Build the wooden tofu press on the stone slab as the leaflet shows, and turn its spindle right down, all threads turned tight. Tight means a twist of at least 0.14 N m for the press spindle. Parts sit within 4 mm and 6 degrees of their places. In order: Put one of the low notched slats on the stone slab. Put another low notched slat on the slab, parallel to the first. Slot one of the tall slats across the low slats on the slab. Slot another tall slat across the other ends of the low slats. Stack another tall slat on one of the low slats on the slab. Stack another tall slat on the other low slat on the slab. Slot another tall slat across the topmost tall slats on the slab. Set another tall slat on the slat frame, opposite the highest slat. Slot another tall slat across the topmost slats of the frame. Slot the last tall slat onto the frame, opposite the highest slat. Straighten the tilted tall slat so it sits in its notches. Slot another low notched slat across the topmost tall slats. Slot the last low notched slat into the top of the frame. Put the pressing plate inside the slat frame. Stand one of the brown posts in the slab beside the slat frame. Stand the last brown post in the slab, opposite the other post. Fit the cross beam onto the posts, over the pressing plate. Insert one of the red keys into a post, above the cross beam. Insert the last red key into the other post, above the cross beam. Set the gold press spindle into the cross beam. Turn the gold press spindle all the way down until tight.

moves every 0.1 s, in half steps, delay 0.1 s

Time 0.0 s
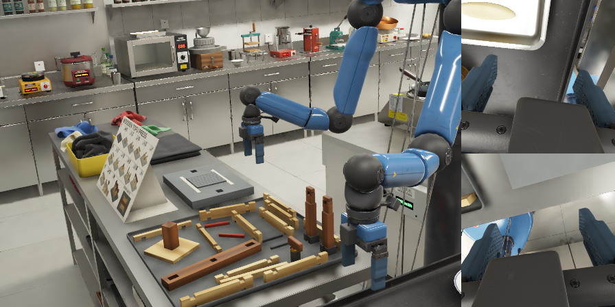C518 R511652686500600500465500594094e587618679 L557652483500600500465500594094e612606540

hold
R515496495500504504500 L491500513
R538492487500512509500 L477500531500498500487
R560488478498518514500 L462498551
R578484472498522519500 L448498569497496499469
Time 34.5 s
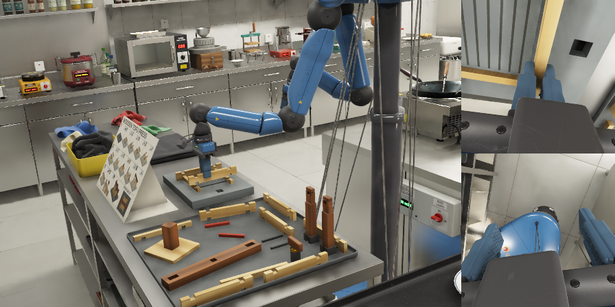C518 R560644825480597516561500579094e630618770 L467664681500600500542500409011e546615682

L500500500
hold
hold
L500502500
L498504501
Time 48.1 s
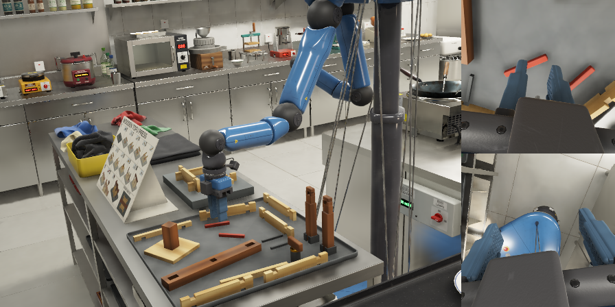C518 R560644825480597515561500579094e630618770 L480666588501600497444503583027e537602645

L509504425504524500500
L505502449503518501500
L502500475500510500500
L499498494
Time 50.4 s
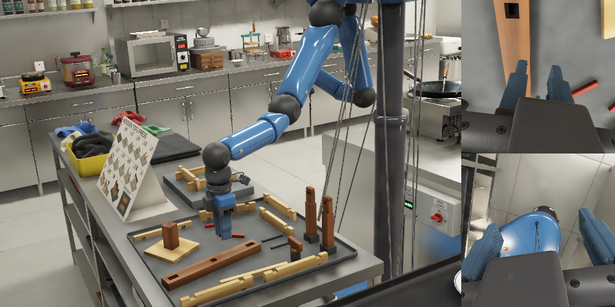C518 R561645813480597515561500579094e631618758 L483666563501600500456500590027e535594622

B484536500
B483538501
B482538501
B482538500
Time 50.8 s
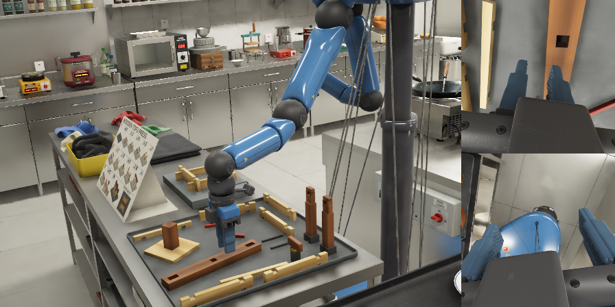C518 R562644795480597515561500579094e633618740 L485666545501600500456500590027e537594604

B483537500
B484535501
B485531501
B488526501
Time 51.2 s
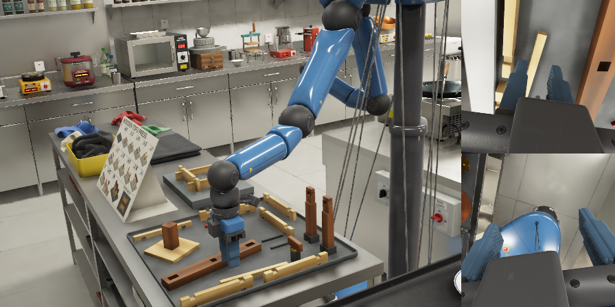C518 R564644777480597516561500580094e634618723 L488667527501600500456500590027e539594587

B490521500
B493516500
B495510500
hold
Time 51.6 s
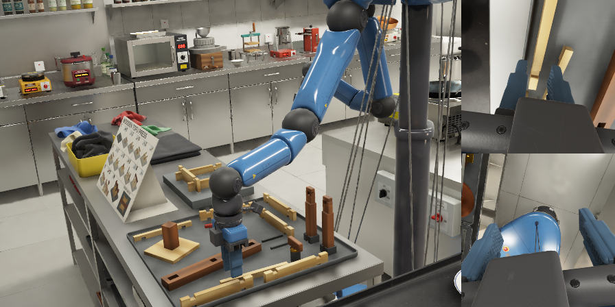C518 R565644769480597516561500580094e635618715 L488667519501600500456500590027e540594579

hold
hold
hold
hold
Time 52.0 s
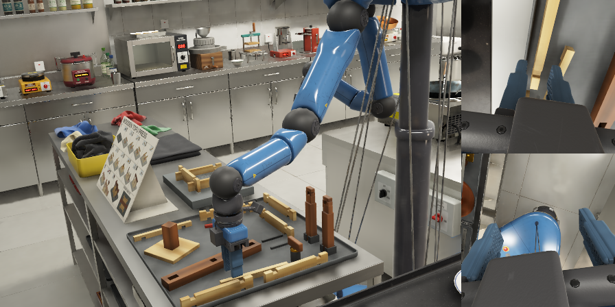C518 R565645770480597515561500580094e635618715 L488666520501600500456500590027e540594579

hold
L497508499
L496514500
L494520501
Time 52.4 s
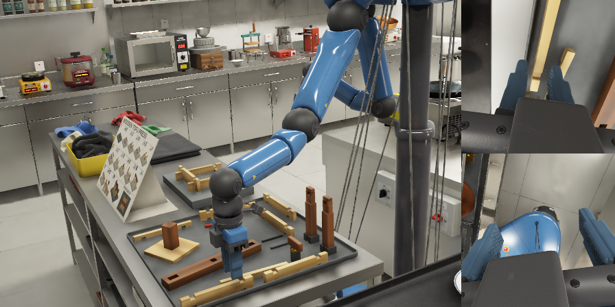C518 R565644770480597516561500580094e635618715 L488668519501600500456500590027e539593578

L494524501
L496528500
L500530500
L500526500
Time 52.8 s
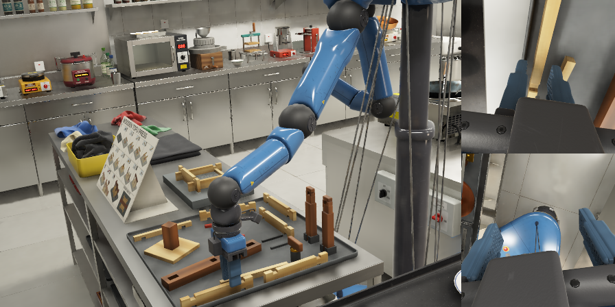C518 R565644770480597515561500580094e635618715 L487673520501600500456500590027e537590576

L500518500500500500473
L500510500
hold
hold
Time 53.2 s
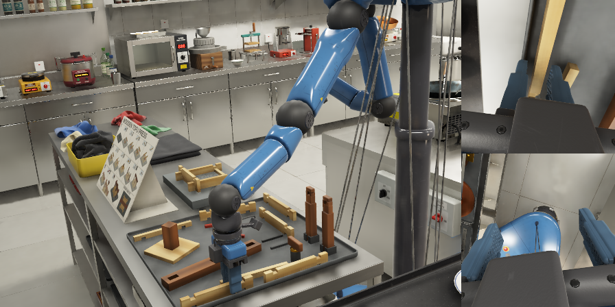C518 R565644770480597515561500580094e635618715 L487677519501600500456500590012e535587574

hold
hold
L500496500
L501484502
L502472508
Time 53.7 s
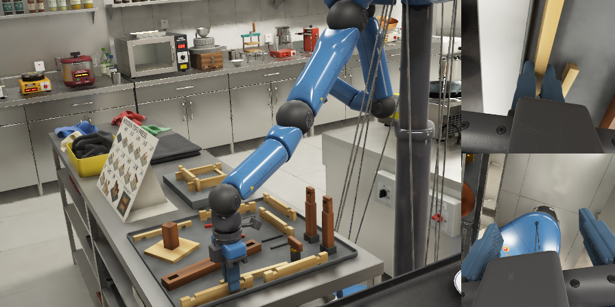C518 R565644770480597515561500580094e635618715 L487676519501600500456500590011e536589575

L498466525500494500500
L498466547500490500500
L497472574500484500500
L498478598500478500500
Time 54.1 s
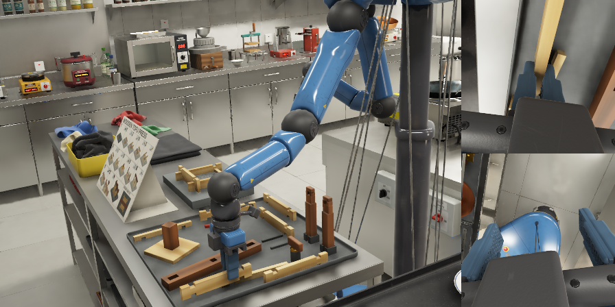C518 R565644770480597516561500580094e635618715 L487669527500600500451500587011e542600586

L495484617501474497500
L493486627501472497500
L494488629501470497500
L495488631501470497500
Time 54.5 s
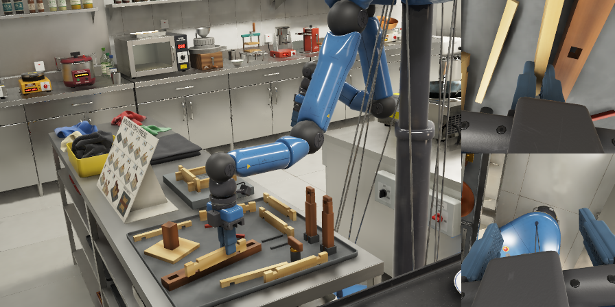C518 R565644770480597516561500580094e635618715 L485665553502600499434501575011e549611603

L493490631502470499500
L494490633500470500500
L493490631500470500500
L493490631502470499500
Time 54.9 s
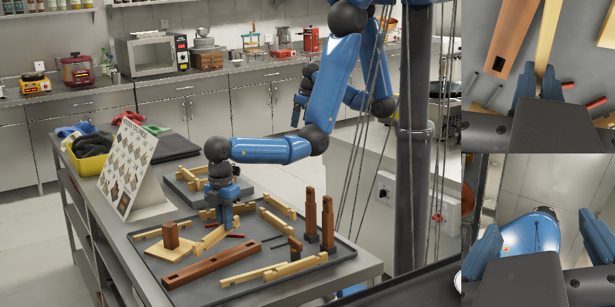C518 R565644770480597516561500580094e635618715 L484663581502600499419502559011e555616616

L493490631502470499500
L493492631500470500500
L491492632500470500500
L492492634502470499500
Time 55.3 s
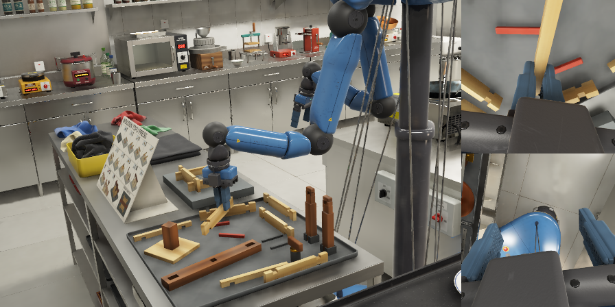C518 R565644770480597516561500580094e635618715 L483661610503600499408503539011e559617624

L493492631502470499500
L491492632500470500500
L491492632501470502500
L491492632501470502500
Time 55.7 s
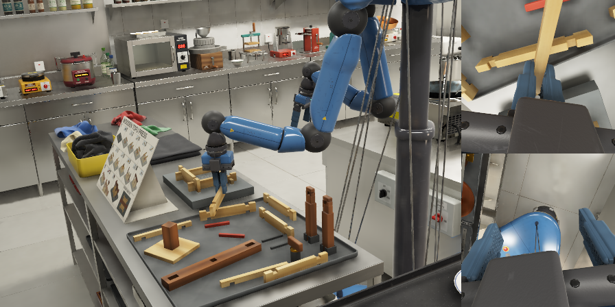C518 R565644770480597516561500580094e635618715 L481659639503600499402503517011e556617631

L492492634500470500500
L490492635501470502500
L491492632501470502500
L492492634503470501500
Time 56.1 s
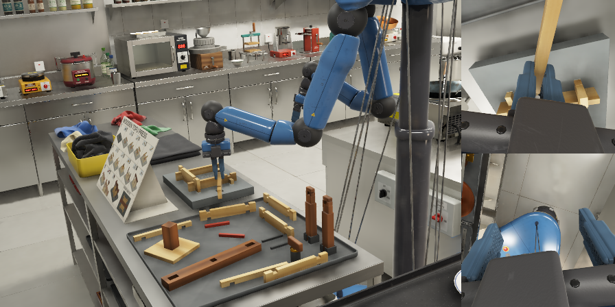C518 R565644770480597516561500580094e635618715 L479657668502600499400502494011e550614641

L492494634503470501500
L491494630501470502500
L492492623501472502500
L493494612502474504500
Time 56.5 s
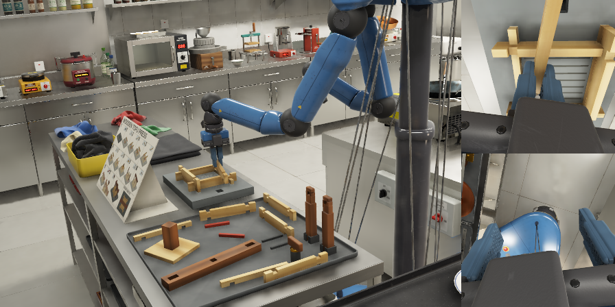C518 R565644770480597516561500580094e635618715 L477656696502600499404501472011e542606655

L495504588501480502500
L496512566501486502500
L496518539503490501500
L498520519
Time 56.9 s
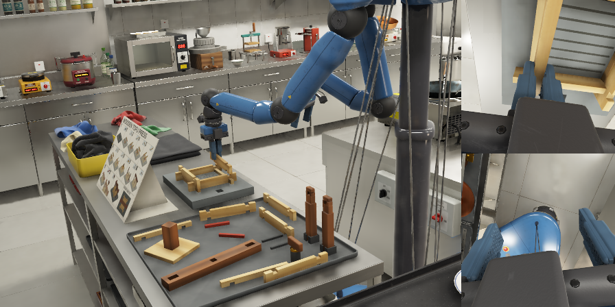C518 R565644770480597515561500580094e635618715 L476658714500600500409500459011e538600664

L501512506
L501502502
hold
hold
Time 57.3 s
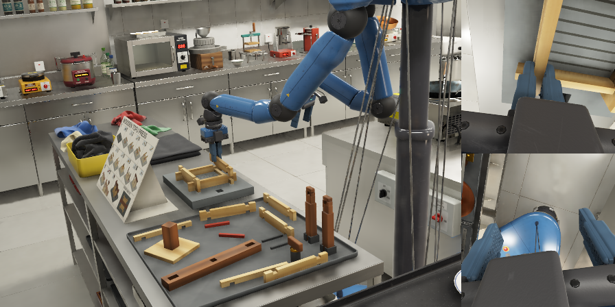C518 R565644770480597515561500580094e635618715 L476660715501600501409501458011e538600664

L499502503496500500500
L499506503493498499500
L498510501
L500516500
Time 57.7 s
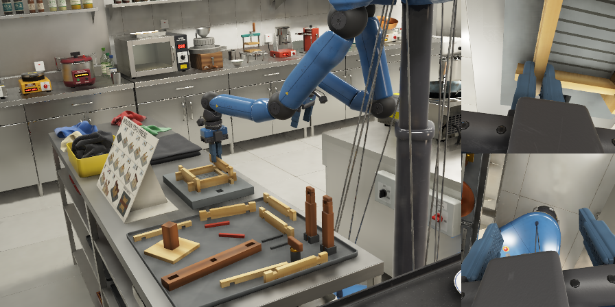C518 R565644770480597515561500580094e635618715 L476662715501600497410500457011e537599666

L500516500
L502516499
L500514500
L500510500
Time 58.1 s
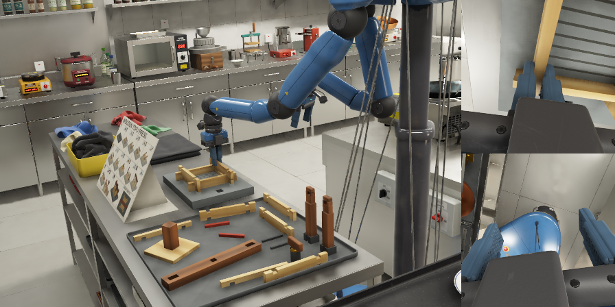C518 R565644770480597515561500580094e635618715 L476665715501600497410500457011e536598666

L500506500
hold
hold
L500504500503500501516
L499502498
